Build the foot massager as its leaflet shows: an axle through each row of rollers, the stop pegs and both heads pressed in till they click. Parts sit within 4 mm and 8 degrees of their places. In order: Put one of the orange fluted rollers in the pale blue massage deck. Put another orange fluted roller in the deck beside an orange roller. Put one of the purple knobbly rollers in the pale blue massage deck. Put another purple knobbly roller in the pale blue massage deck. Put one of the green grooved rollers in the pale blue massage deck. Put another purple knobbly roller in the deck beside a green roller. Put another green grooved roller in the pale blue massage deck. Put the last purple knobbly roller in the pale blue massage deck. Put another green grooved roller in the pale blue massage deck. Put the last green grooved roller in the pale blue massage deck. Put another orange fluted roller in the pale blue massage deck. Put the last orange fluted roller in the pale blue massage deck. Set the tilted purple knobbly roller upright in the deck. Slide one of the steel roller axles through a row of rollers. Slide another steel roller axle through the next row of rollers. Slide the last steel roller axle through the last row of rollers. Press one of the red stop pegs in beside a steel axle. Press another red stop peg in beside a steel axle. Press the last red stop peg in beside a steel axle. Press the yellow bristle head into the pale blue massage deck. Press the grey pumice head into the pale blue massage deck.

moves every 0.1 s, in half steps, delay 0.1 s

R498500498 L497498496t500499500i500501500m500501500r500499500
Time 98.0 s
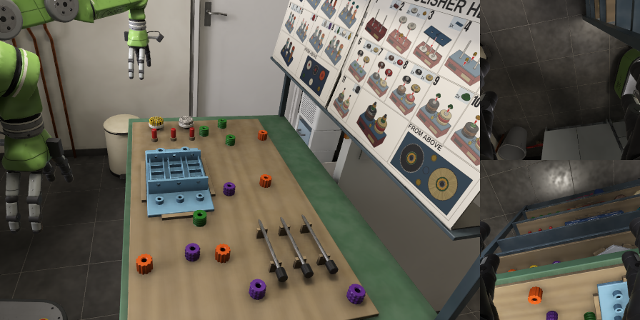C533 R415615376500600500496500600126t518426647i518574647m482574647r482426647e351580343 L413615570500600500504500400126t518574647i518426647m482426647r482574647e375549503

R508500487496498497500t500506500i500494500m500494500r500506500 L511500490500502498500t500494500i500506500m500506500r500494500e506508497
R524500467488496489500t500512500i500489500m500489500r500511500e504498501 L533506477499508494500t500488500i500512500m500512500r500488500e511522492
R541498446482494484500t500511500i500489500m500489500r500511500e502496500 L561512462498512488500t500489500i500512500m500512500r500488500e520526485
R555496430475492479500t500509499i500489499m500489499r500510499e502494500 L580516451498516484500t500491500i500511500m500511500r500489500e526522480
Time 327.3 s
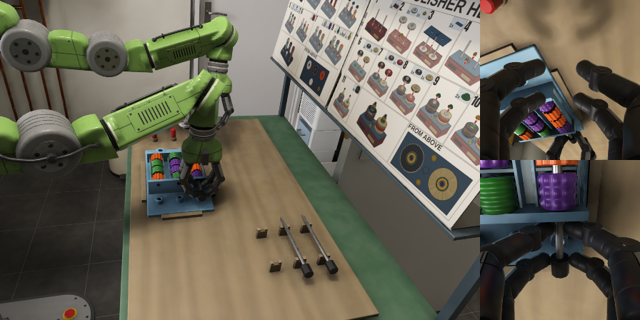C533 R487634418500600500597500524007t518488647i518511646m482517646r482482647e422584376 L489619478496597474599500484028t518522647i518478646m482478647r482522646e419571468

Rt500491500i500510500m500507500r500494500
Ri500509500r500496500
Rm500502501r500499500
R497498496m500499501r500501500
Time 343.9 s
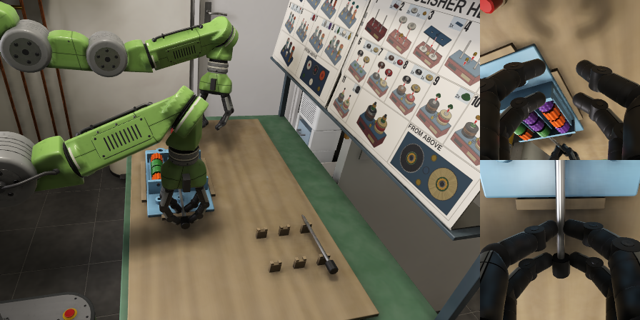C533 R479633395500600502597500526003t518492647i518511646m482516646r482485646e410588363 L489619478496597475599500484028t518522647i518478646m482478647r482522646e419571468

R487498540i501486494m501486495r501512496
R487498542i501486494m501486495r501512496
R486498546i501486493m501486494r501512495
R486498546
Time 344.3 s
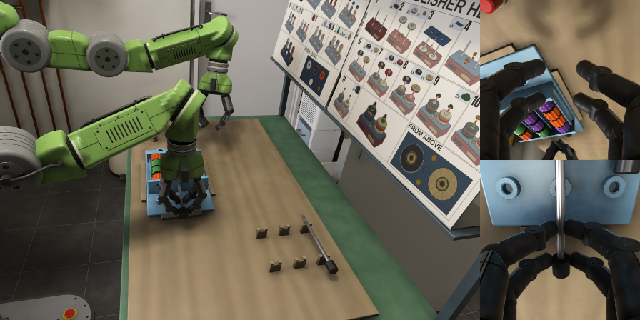C533 R477633403500600501597500526003t518492647i518511646m482516646r482485646e411587367 L489619478496597475599500484028t518522647i518478646m482478647r482522646e419571468

R486498544
R487498538i501486494m501487495r501512495
R490496532
R493498523502500500500
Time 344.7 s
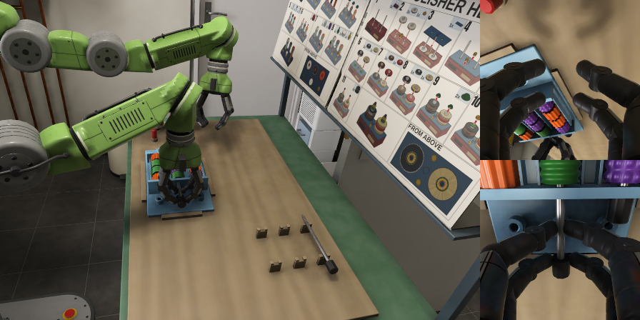C533 R475634412500600501597500526003t518492647i518511646m482516646r482485646e411586370 L489619478496597475599500484028t518522647i518478646m482478647r482522646e419571468

R496498513
R497498504
hold
hold
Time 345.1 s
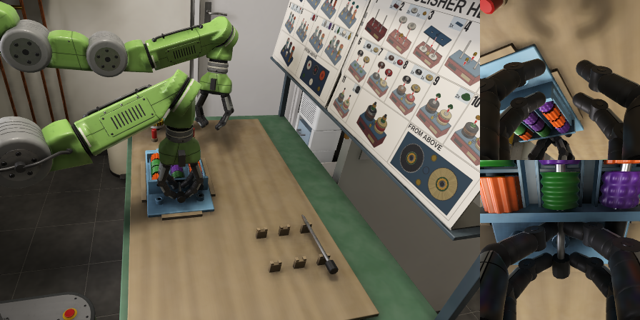C533 R474633415500600502597500526003t518492647i518511646m482516646r482485646e411586371 L489619478496597474599500484028t518522647i518478646m482478647r482522646e419571468

hold
hold
hold
R499498496
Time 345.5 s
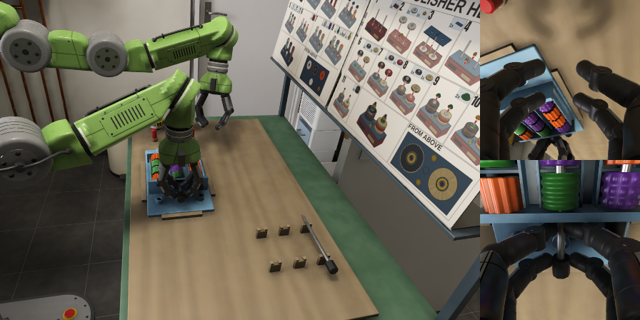C533 R474633415500600502597500526003t518492647i518511646m482516646r482485646e411586371 L489619478496597474599500484028t518522647i518478646m482478647r482522646e419571468

hold
hold
hold
hold
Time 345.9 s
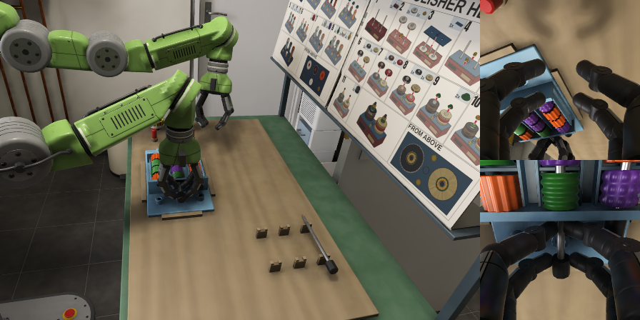C533 R474633415500600502597500526003t518492647i518511646m482516646r482485646e411586371 L489619478496597474599500484028t518522647i518478646m482478647r482522646e419571468

hold
hold
hold
Rt500509496i501488495m501489496r501510497
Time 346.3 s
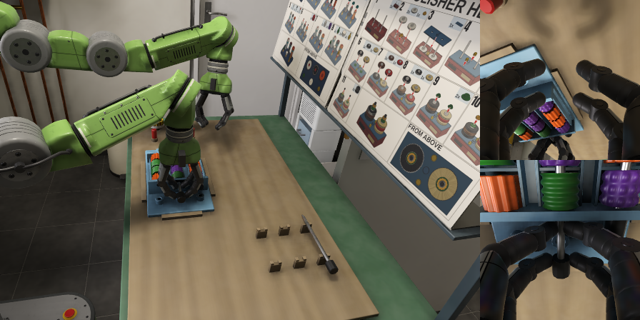C533 R474633415500600502597500526003t518492647i518511646m482516646r482485646e411586371 L489619478496597474599500484028t518522647i518478646m482478647r482522646e419571468

Rt500503499i500495499m500496499r500504499
Rt500499500i500501500m500501500r500499500
Rt500499500i500501500m500501500r500499500
Rt500498500i500502500m500501500r500498500
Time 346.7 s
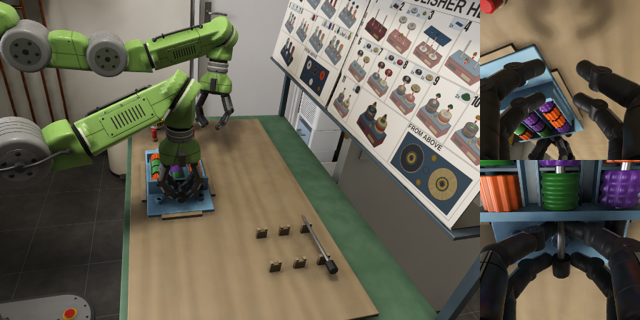C533 R474633415500600502597500526006t518490647i518512647m482518647r482484646e411586371 L489619478496597474599500484028t518522647i518478646m482478647r482522646e419571468

Rt500498500i500502500m500502500r500498500
Rt500494500i500505500m500505500r500495500
Rt500489500i500508500m500509500r500492500
Rm500506500
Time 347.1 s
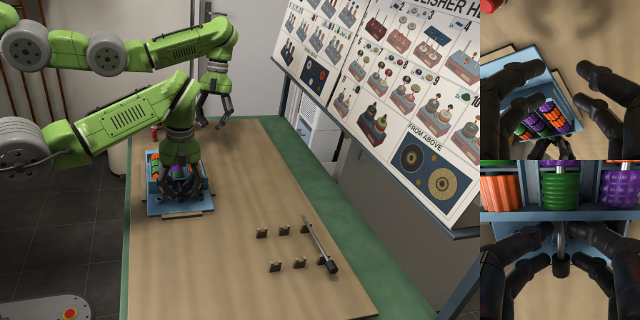C533 R474633415500600502597500526013t518486647i518515647m482521647r482481646e411586371 L489619478496597475599500484028t518522647i518478646m482478647r482522646e419571468

Ri500505500m500502500r500497500
Rm500498500r500501500
Rm500497500
hold
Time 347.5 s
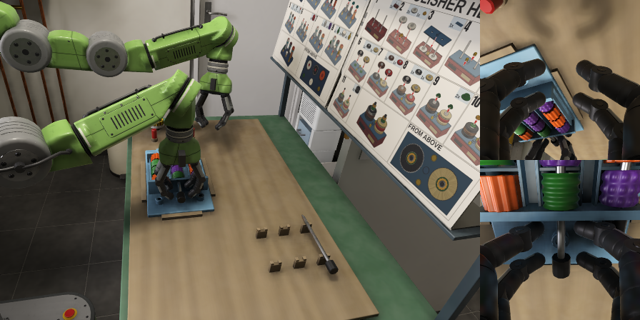C533 R474633415500600502597500526027t518478647i518521647m482524647r482477646e411586371 L489619478496597474599500484028t518522647i518478646m482478647r482522646e419571468

R503498490498500498500
R505498477496502499500
R509498460
R509500450
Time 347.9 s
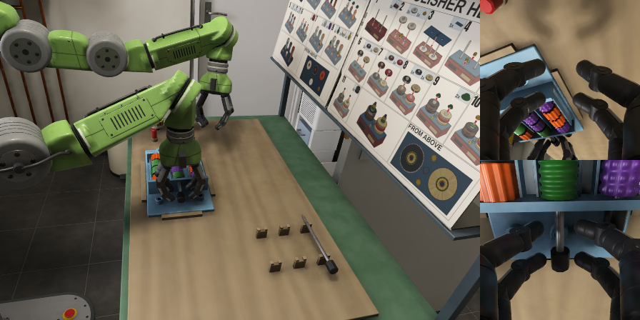C533 R475633411500600500597500525027t518478647i518522647m482522647r482478646e411586370 L489619479496597474599500484028t518522647i518478646m482478647r482522646e419571468

R510498452
R507498463
R503498479
hold
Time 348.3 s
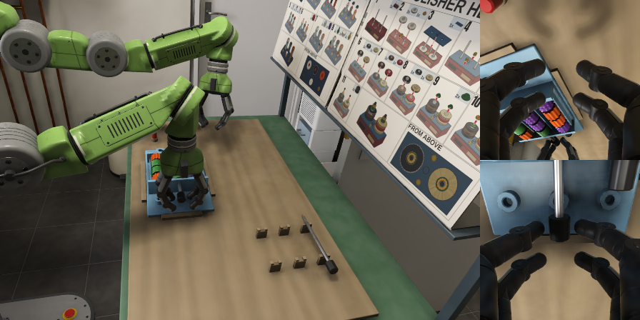C533 R477633403500600500597500525027t518478647i518522647m482522647r482478646e411586367 L489619478496597475599500484028t518522647i518478646m482478647r482522646e419571468

hold
Rt500504499i500497500m500498500r500502500
Rt500506499i500495500m500495500r500507500
Ri500495500r500510500
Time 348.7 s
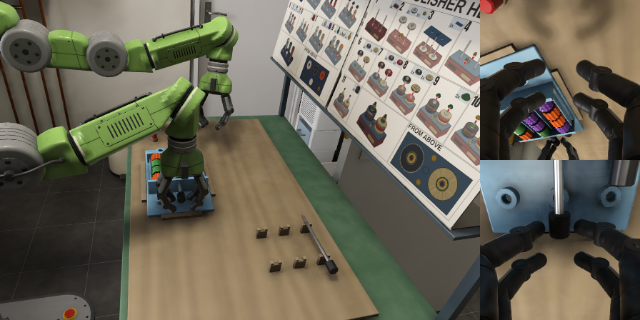C533 R477633403500600500597500525022t518481647i518520647m482521647r482479646e411586366 L489619479496597474599500484028t518522647i518478646m482478647r482522646e419571468

Rt500505500i500495500m500495500r500504500
Rt500504500i500495500m500495500r500505500
Rt500499500i500499500m500495500
Rt500503498i500493497m500495498r500506498
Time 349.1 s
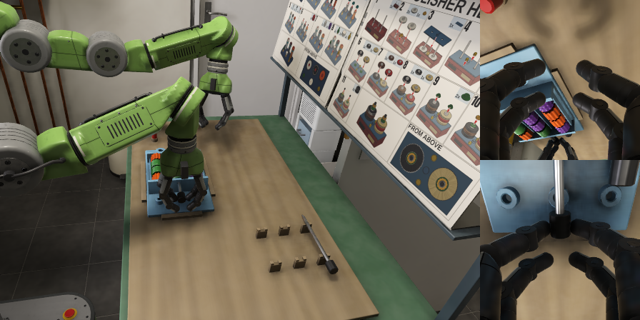C533 R477633403500600500597500525017t518484647i518517648m482515647r482486646e411586366 L489619478496597475599500484028t518522647i518478646m482478647r482522646e419571468

Rt500509496i500486494m500490495r500511495
Rt500514494i500481491m500485492r500516492
Ri500482492m500488494
Rr500509496
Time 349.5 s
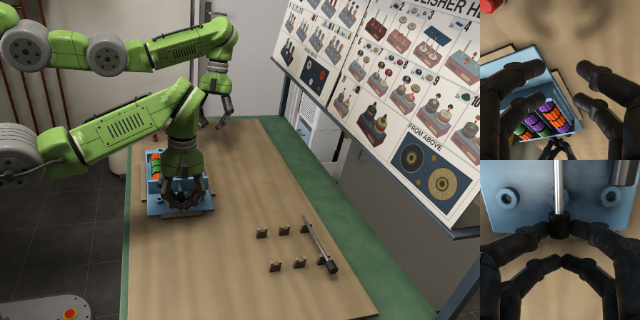C533 R477633403500600500597500525014t518485646i518515646m482507643r482495642e411586366 L489619478496597475599500484028t518522647i518478646m482478647r482522646e419571468

R496500503i500482493m500492497r500508497
R495500509
R494500517
R493500523
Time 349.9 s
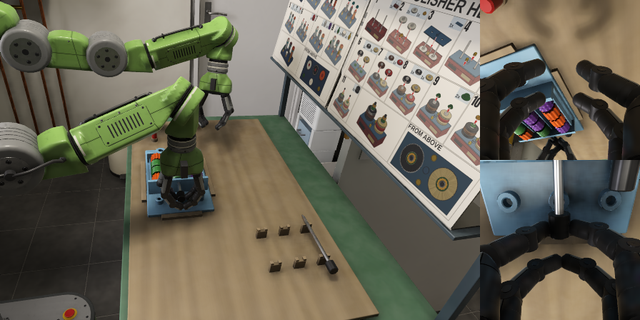C533 R477634404500600500597500525014t518485646i518515646m482507643r482495643e411586367 L489619478496597475599500484028t518522647i518478646m482478647r482522646e419571468

R492500527
R490498528
R491498525
R491500521
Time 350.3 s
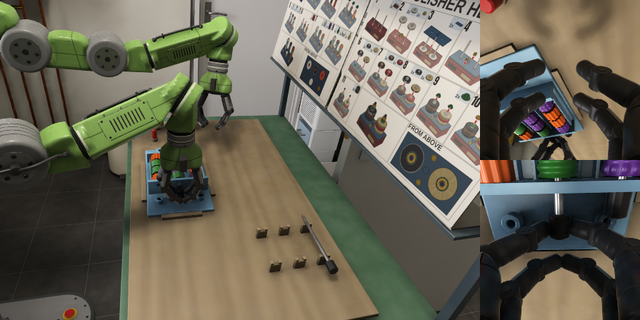C533 R476634410500600500597500525014t518485646i518515646m482507643r482495643e411585369 L489619478496597475599500484028t518522647i518478646m482478647r482522646e419571468

R492500517
R494498513
R495498509
R497500506
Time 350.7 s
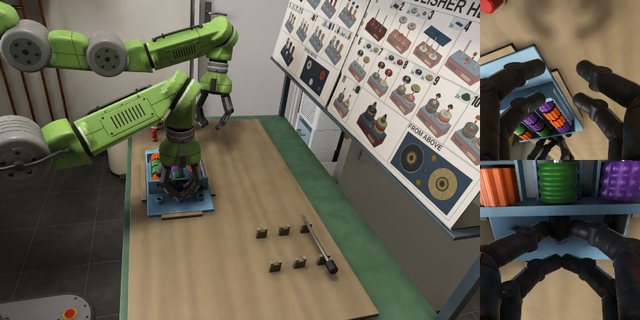C533 R475634414500600500597500525014t518485646i518515646m482507643r482495643e411585371 L489619478496597475599500484028t518522647i518478646m482478647r482522646e419571468

hold
R497498504
hold
hold
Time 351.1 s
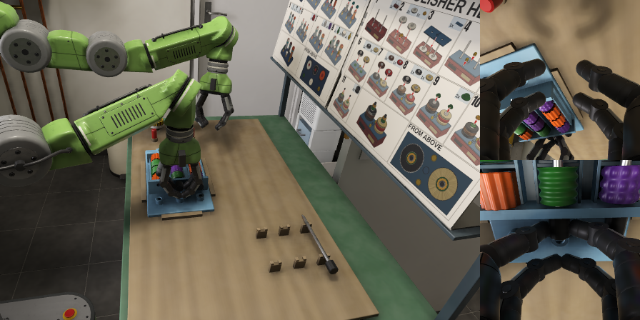C533 R475634414500600500597500525014t518485646i518515646m482507643r482495643e411585371 L489619478496597475599500484028t518522647i518478646m482478647r482522646e419571468

hold
R498498500500500500500
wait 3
Rt501508497i500488496m500495498r500505498
Rt500502499i500497499m500499499r500501499
Rt500499500i500501500m500501500r500499500
Rt500499500i500501500m500501500r500499500
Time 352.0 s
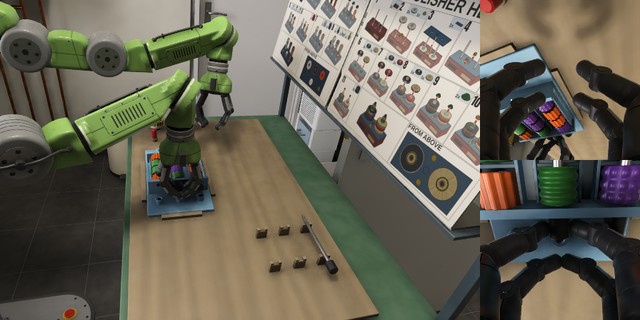C533 R475634414500600500597500525016t518484646i518516647m482508643r482494643e411585371 L489619478496597475599500484028t518522647i518478646m482478647r482522646e419571468

Rt500498500i500502500m500502500r500498500
Rt500498500i500502500m500502500r500497500
Rt500494500i500506500m500509501r500490501
Ri500505500m500510502r500487502
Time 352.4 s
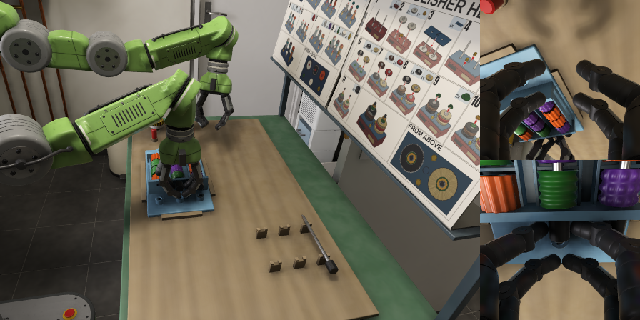C533 R475634415500600500597500525022t518481646i518519647m482511643r482491643e411585372 L489619479496597474599500484028t518522647i518478646m482478647r482522646e419571468

Rt501497501m500510503r500488503
Rt501499500m500507502r500492502
hold
Rr500497501
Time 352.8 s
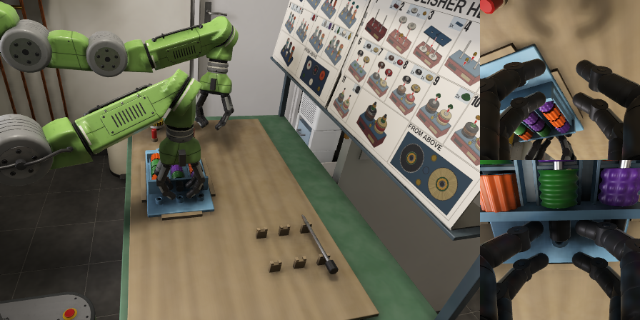C533 R475634414500600500597500525029t519477646i518523647m482521646r482479646e411585371 L489619479496597475599500484028t518522647i518478646m482478647r482522646e419571468

Rm500502500
R498498500
R498488500502500498500
R498464500501500496500
R507446493503500492500
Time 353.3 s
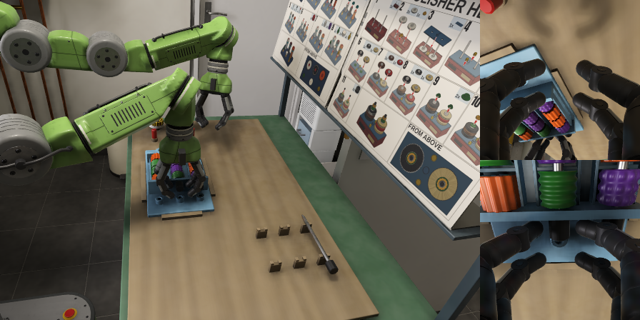C533 R475632415501600500597499525030t519477646i518523647m482523646r482477647e411584371 L489619478496597474599500484028t518522647i518478646m482478647r482522646e419571468

R535444477504500485500
R565458459504500483500
R584480450504500483500
R594496445504500483500
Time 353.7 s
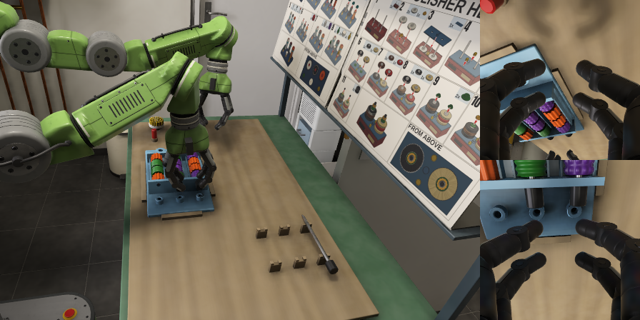C533 R486622408512599503596488524030t519477646i518523647m482523646r482477647e415582369 L488619478496597474599500484028t518522647i518478646m482478647r482522646e419571468

R594502445504500483500
R594502445504500483500
R594502445504500483500
R594502445504500481500
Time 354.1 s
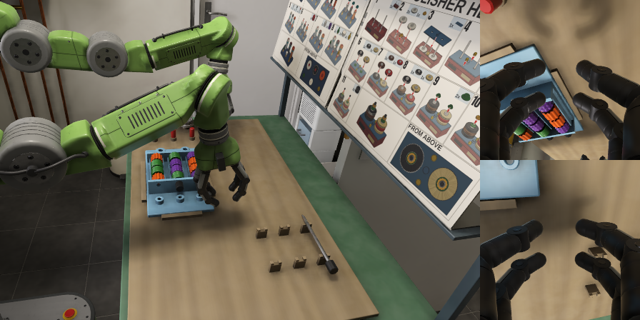C533 R506623398521597506595478524030t519477646i518523647m482523646r482477647e423583366 L489619478496597475599500484028t518522647i518478646m482478647r482522646e419571468

R594502445504500481500m500499501
R594504445504500481500
R596502445504500481500
R594502445504500481500
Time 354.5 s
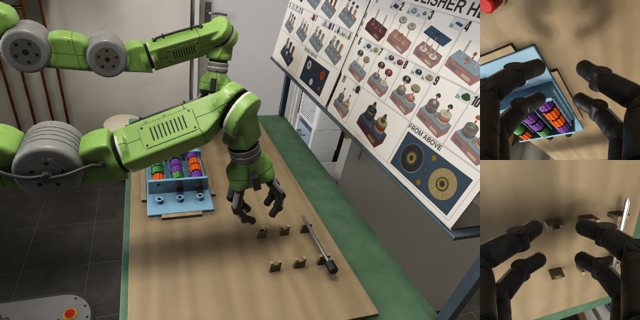C533 R524624388531595508592468523030t519477646i518523647m482523647r482477647e430582363 L489619478496597475599500484028t518522647i518478646m482478647r482522646e419571468

R594502445506500481500
R592502447506500481500
R590502448504500481500
R582504453504500483500
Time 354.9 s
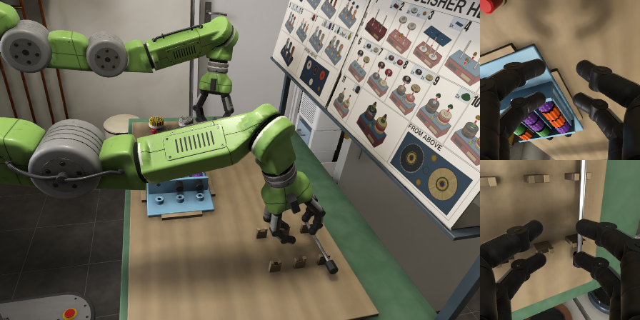C533 R544624377541590511588457522030t519477646i518523647m482522647r482477647e440578359 L489619478496597475599500484028t518522647i518478646m482478647r482522646e419571468

R560510464502500486500
R533512477503500490500
R511510492501500494500
hold
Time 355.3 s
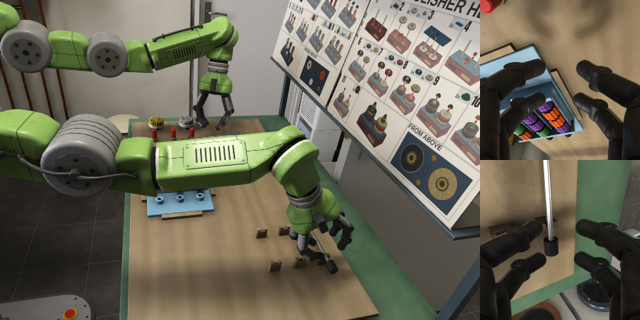C533 R555627371548587513584450521030t519477646i518523647m482522647r482477647e448573355 L489619478496597475599500484028t518522647i518478646m482478647r482522646e419571468

hold
hold
hold
hold
R496498501
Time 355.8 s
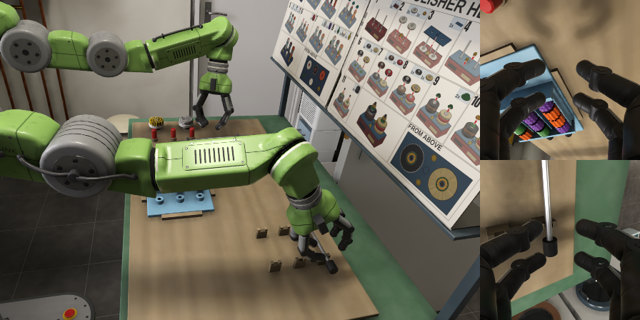C533 R555627371549587512584450521030t519477646i518523647m482522647r482477647e447574355 L489619478496597475599500484028t518522647i518478646m482478647r482522646e419571468

hold
R494498501
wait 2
R498508500i500499500r500501500
R500518500t500501500i500497499m500496499r500504499
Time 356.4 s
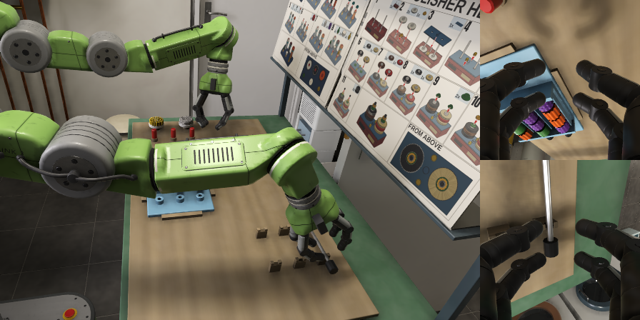C533 R555627371549587512584450521030t519477646i518523647m482522647r482477647e447574355 L489619478496597475599500484028t518522647i518478646m482478647r482522646e419571468

R502528502t500505499i500491498m500491497r500509498
R504530501t499500500i500498499m500498499r500502499
R502530502t500500501i500502501m500503501r500498501
R500524500m500505501
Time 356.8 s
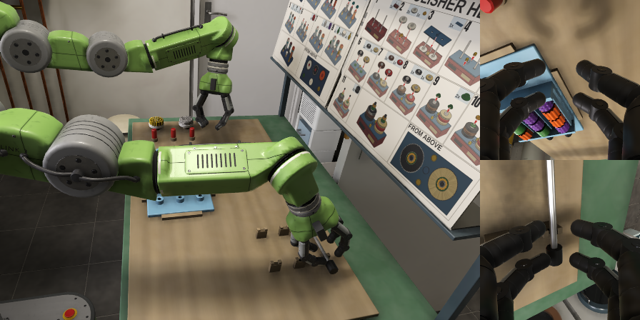C533 R556633371548587512584450521023t518479646i518518645m482517645r482482645e449573355 L489619478496597475599500484028t518522647i518478646m482478647r482522646e419571468

R498516500i500503501m500503501r500497501
R498508500
hold
hold
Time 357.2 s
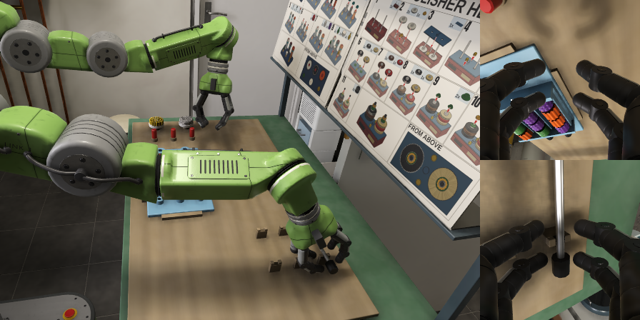C533 R557637372548587512584450521027t519478647i518521647m482521647r482479647e450573356 L489619478496597475599500484028t518522647i518478646m482478647r482522646e419571468

hold
Rt500506500i500495500m500495500r500505500
hold
Rt500506500i500495500m500495500r500505500
Rt500506500i500495500m500494500r500506500
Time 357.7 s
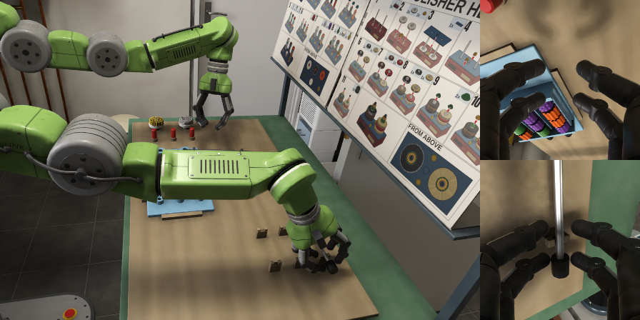C533 R557637372548587512584450521017t519484647i518517647m482517647r482482647e450573356 L489619478496597475599500484028t518522647i518478646m482478647r482522646e419571468

Rt500506500i500495500m500494500r500503500
Rt500506500i500495500m500499500r500501500
Rt500506500i500494500m500500499r500500499
Rt500501500i500495500
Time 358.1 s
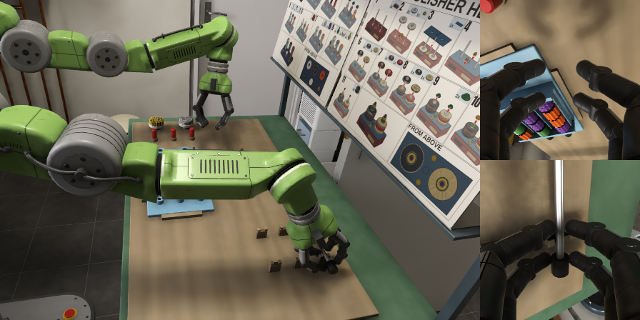C533 R557637372548587512584450521006t519490647i518512647m482517648r482483647e450573356 L489619478496597475599500484028t518522647i518478646m482478647r482522646e419571468

R496498499t500500499i500494500
Rt500505498i500495498m500492498r500507498
Rt500510496i500491495m500488496r500512496
Rt500512495i500489494m500486495r500514495
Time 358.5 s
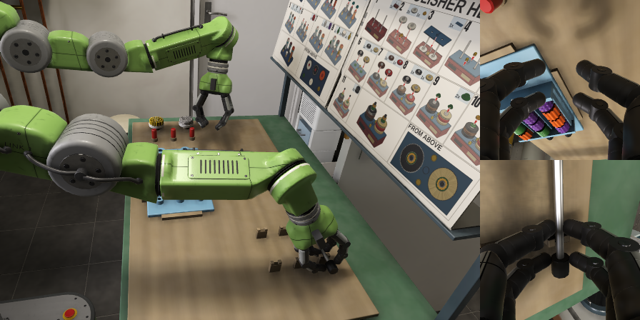C533 R557637372548587512584450521004t519491647i518510647m482516647r482484647e449573355 L489619478496597475599500484028t518522647i518478646m482478647r482522646e419571468

hold
Rt500509496
Ri500488495m500486495
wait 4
R496494499
hold
hold
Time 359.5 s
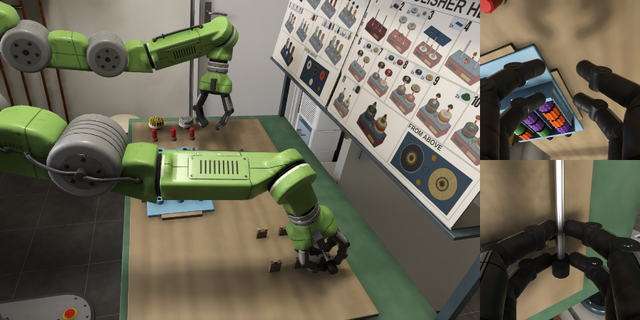C533 R557636371548587512584450521003t519491647i518510647m482516647r482485646e449573355 L489619478496597475599500484028t518522647i518478646m482478647r482522646e419571468

hold
R494492501t500511495i500486493m500484494r500515494
R494482501i500485493m500483494
R486466500499500504500
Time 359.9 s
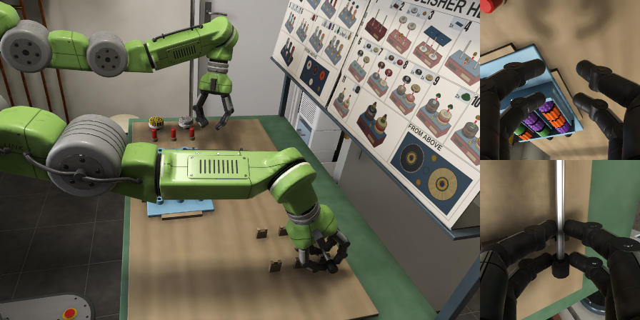C533 R557635372549587512584450521003t519492647i518510646m482516647r482485646e449573355 L489619478496597475599500484028t518522647i518478646m482478647r482522646e419571468

R472456502497500510500
R440464504496500515500r500516494e476520505
R408480506496500517500
R390496507496498519500
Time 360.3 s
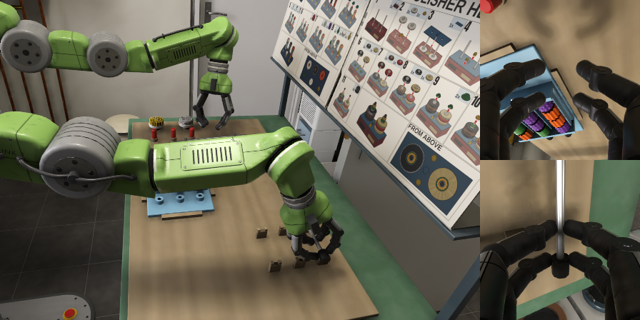C533 R546629372541591510588458522002t519492647i518510646m482515647r482485646e443578356 L489620478496597474599500484028t518522647i518478646m482478647r482522646e419571468

R388498507494498519500
R388500507494500519500
R390500507494500519500
R390502507496500519500
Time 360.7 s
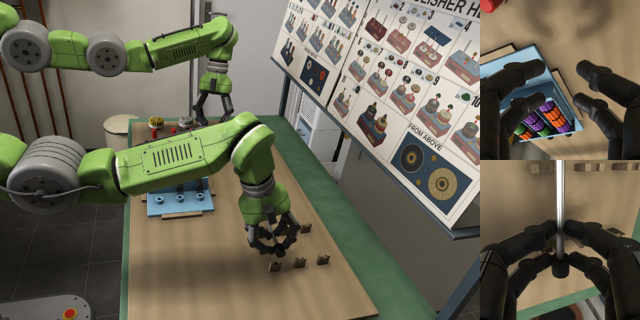C533 R523629373531595507592468524002t519492647i518510646m482515647r482485647e429586356 L489619478496597474599500484028t518522647i518478646m482478647r482522646e419571468

R390502505495500521500
R388502507495500521500
R388500507495498521500
R388500507497498521500
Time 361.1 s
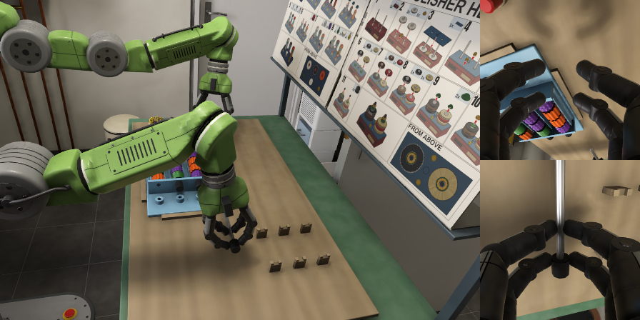C533 R501629375519598504595480525002t519492647i518510646m482515647r482485647e416589356 L489619478496597474599500484028t518522647i518478646m482478647r482522646e419571468

R390500507497500521500
R390502505495500521500
R394506506494500519500e445498495
R414514505496500517500
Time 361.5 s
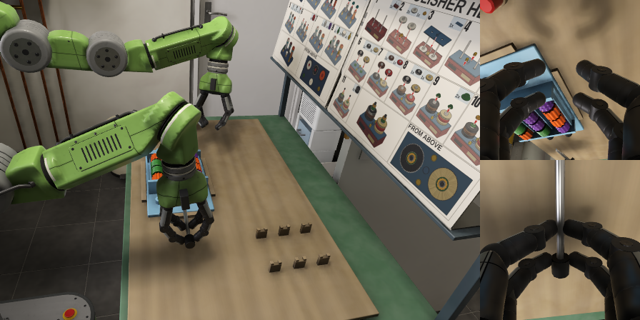C533 R481629376509600502596491526002t519492647i518510646m482515647r482485647e406589355 L489619478496597474599500484028t518522647i518478646m482478647r482522646e419571468

R440522504496500515500
R468518500498500512500
hold
R496500499
